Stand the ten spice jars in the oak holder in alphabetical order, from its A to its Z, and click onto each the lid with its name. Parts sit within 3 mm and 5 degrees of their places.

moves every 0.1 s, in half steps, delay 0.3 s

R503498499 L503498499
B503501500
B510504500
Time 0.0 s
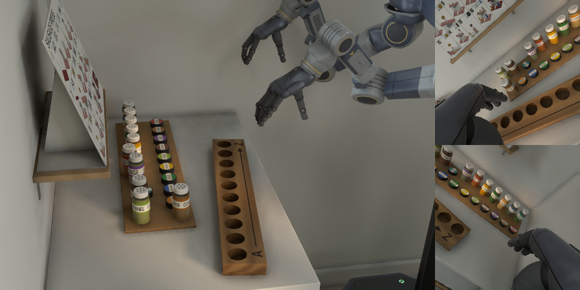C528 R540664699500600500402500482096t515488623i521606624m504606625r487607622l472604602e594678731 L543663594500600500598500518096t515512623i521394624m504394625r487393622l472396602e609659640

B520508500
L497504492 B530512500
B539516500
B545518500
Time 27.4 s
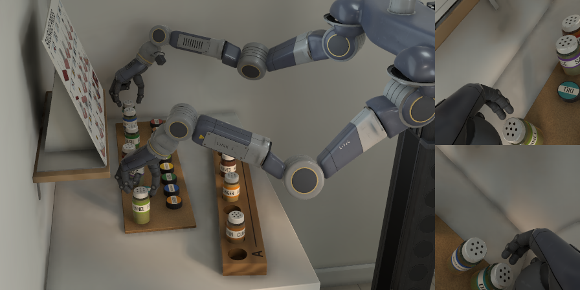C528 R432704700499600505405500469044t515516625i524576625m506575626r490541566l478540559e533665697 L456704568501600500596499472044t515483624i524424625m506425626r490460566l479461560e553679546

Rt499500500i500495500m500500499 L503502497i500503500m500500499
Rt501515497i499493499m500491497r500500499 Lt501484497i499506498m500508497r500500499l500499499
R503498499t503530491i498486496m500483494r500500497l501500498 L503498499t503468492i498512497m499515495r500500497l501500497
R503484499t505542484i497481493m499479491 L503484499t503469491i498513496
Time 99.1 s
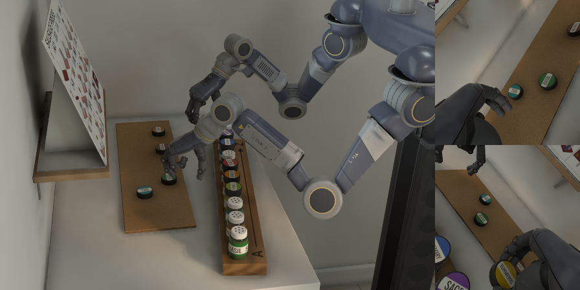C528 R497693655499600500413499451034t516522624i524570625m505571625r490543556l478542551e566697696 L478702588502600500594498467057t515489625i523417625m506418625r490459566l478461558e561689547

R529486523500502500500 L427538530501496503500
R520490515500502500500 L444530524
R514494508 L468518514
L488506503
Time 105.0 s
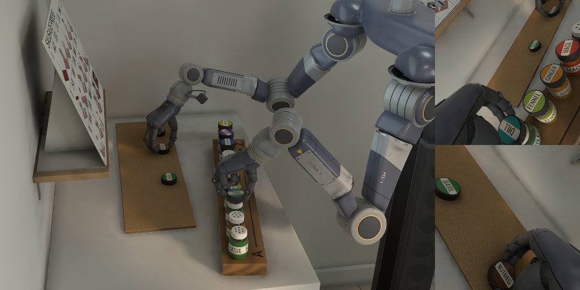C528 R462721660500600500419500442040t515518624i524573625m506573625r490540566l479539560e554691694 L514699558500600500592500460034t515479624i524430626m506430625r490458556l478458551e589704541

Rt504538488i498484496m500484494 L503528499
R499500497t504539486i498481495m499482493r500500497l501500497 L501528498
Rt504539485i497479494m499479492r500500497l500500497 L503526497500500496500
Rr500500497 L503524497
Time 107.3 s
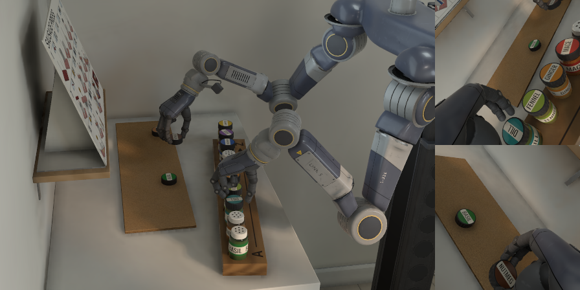C528 R477705647499600500417500444034t514522624i523571625m505571625r490542556l478541551e557693694 L513695558500600500592500460052t514489624i525422625m506422625r490459558l478459552e585702539

R579462432500508500500 L408492543r500500502
R578462433500506500500 L403500543t500499500r500500502l501500504
R574466438501504498500 L404506542r500500502l501500502
R565472445501504498500e470488479 L409508540r500500502e449458513
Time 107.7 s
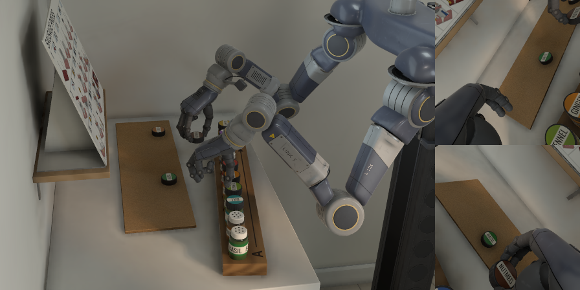C528 R493696632499600500413500450034t514522624i523571625m505571625r490542556l478541551e556695688 L495691566501600500592499460058t515490624i524417625m506417625r490460562l478461558e570693538

R549478458 L428510532r500500502
R534484471 L449508524r500500502
R520492484 L475504513
L494500504
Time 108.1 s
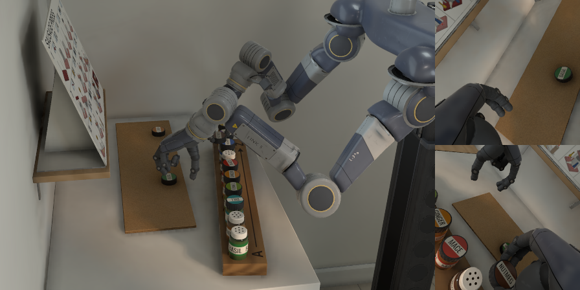C528 R507690620500600501412500452034t514522624i523571625m505571625r490542556l478541551e550693683 L476692575501600500592499460057t515490624i524417625m506417625r490460565l479461560e558684541

hold
hold
hold
hold
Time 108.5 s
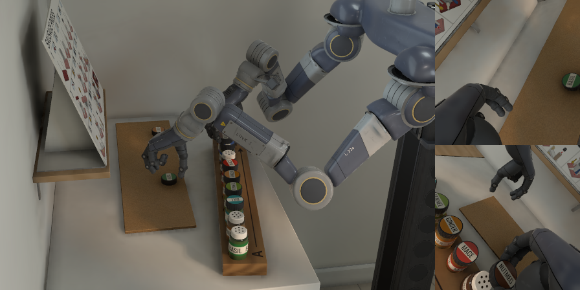C528 R509689618500600501412500452034t514522624i523571625m505571625r490542556l478541551e549693682 L472693577500600500592500460057t515490624i524417625m506417625r490460566l479461560e557683542

hold
R504498502
hold
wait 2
R513514495
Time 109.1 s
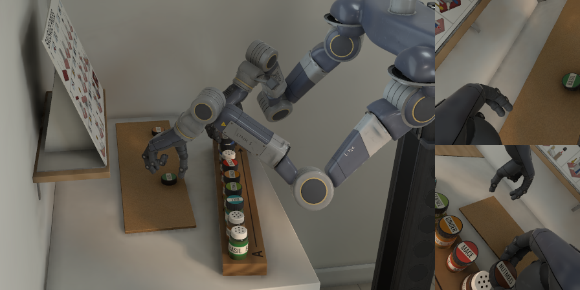C528 R509689618500600500412500452034t514522624i523571625m505571625r490542556l478541551e549693682 L472693577500600500592500460057t515490624i524417625m506417625r490460566l479461560e557683542

R524530491
R518534494499502502500
R507534499t505539485r500501500
R502534501500500500500
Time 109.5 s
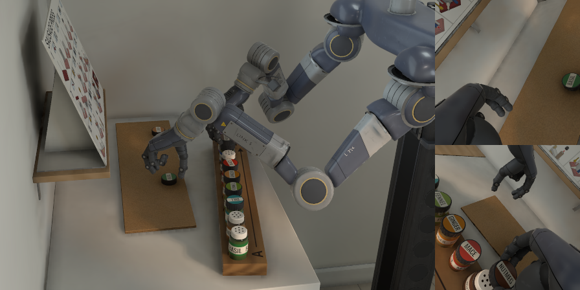C528 R511692617500600501412501452034t514522624i523571625m505571625r490542556l478541551e553695682 L472693577500600500592500460057t515490624i524417625m506417625r490460566l479461560e557683542

R502534501
R502532501
R503530499
R503526499
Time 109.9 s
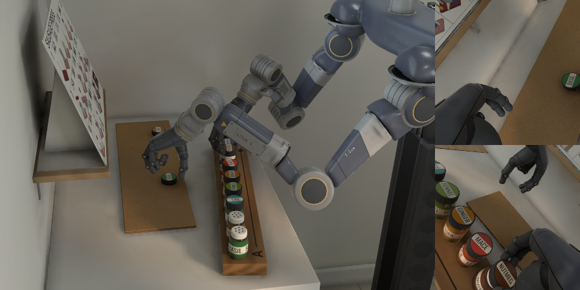C528 R512700617500600500412500453034t514522624i523571625m505571625r490543556l478541551e561700682 L472693577500600500592500460057t515490624i524417625m506417625r490460566l479461560e557683542

R503530499
R502530501
hold
hold
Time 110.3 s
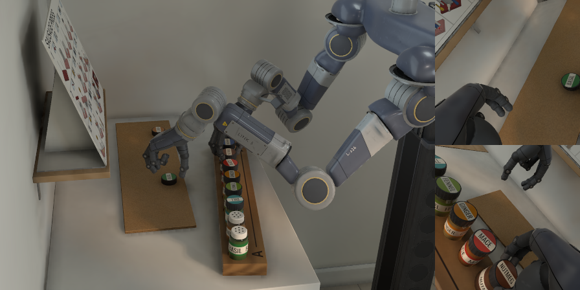C528 R512702617498600499412498453034t514522624i523571625m505571624r490543556l478541551e565702682 L473693577500600500592500460057t515490624i524417625m506417625r490460566l479461560e557683542

hold
R502508501t502521495i499490498m501490497e491496505 L499502497
R502494501t500499500i500499500m500499500 L499506497
R503492499t500498500i500501500m500501500 L501508498
R504488500t500498500i500503500m500503500 L502508501500498500500
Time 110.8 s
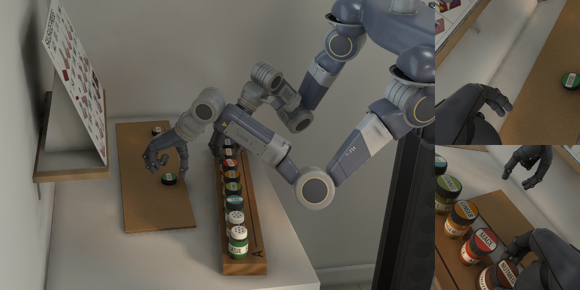C528 R512703617498600499412498453034t514521624i524571625m505571624r490543556l478541551e564701682 L473693577500600500592500460057t515490624i524417625m506417625r490460566l479461560e557683542

R506478501t500498500i500504500m500504500 L505510504
R502468505t500493499i499508500m500508500r500499502l500499501 L504514510500498500500
R487466521t500491499i500510500m501510500r500500504l501497503 L502518520500496500500
R469472541t501494500i500507500m501507501r500499505l501498505 L500520526
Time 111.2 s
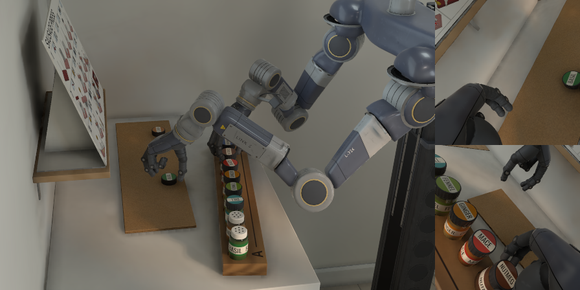C528 R512701617500600500412500453040t514518624i524573625m505573624r490543556l478541551e560700682 L472695576500600500592500461057t515490624i524417625m506417625r490460566l479461560e558684542

R454482563500498500500r500499503 L498520534499496502500
R444492576r500497504 L500520541
R439502583500498500500t500501500m501500500r500498504l500500502e512490538 L501520544500496500500
R437510586500496500500e512490538 L500520546500494500500
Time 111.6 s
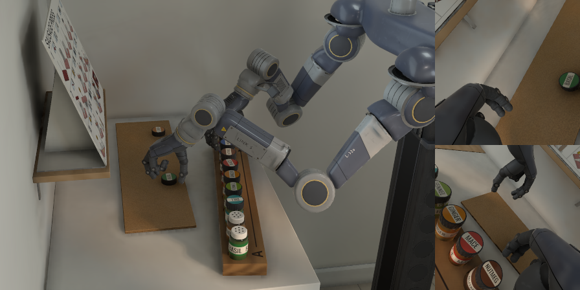C528 R507694623500600500412500452058t515510624i524583625m505583625r490542560l479539555e557697686 L472699581500600500593500463057t515490624i524417625m506417625r490460566l479461560e558685545

R435516585500494500500r500500502l500500502 L500522550500494500500
R436522584500494500500r500500502 L500522552500496500500
R436526584501494503500l501500502 L500520552500496500500
R438528584501494503500 L500518550502496501500
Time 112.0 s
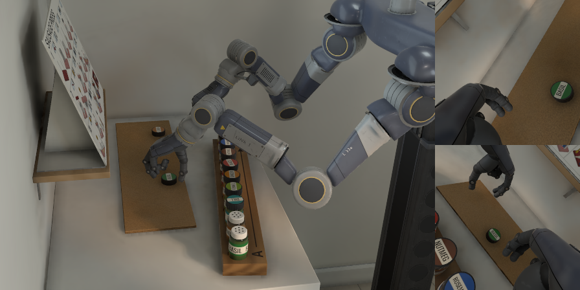C528 R493696642501600500413500450057t515510624i524583625m506583625r490540565l478539557e560695693 L471704591500600500594500466057t515490624i524417625m506417625r490460566l479461560e558686550

R439530583500494500500 L499518548499496502500
R437530582500494500500 L499516548499496502500
R437532582501496503500e482474523 L499516543
R440532579501496503500e480470522 L501514539502498501500
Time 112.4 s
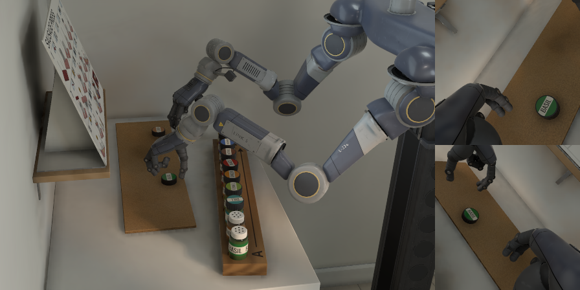C528 R479702660500600500416500446057t515510624i524583625m507583625r490540566l479539559e560693698 L471709602500600500595500469057t515490624i524417625m506417625r490460566l479461560e557686556

R444532574e473470517 L501512533
R449528568 L502508527500498500500
R460522553502498501500 L501506518
R472514536 L502502512
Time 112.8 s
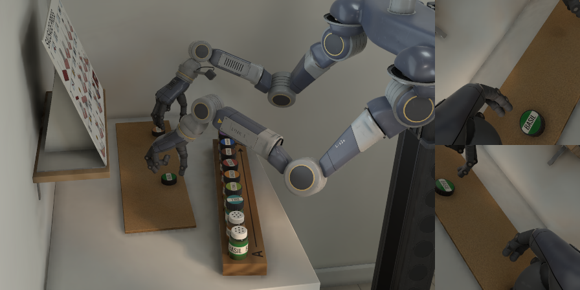C528 R465709679500600500418500443057t515510624i524583625m507583625r490540566l479539559e555686703 L470712612500600500596500471057t515490624i524417625m506417625r490460566l479461560e556685560

R488506519 L502500505
R498500504
hold
hold
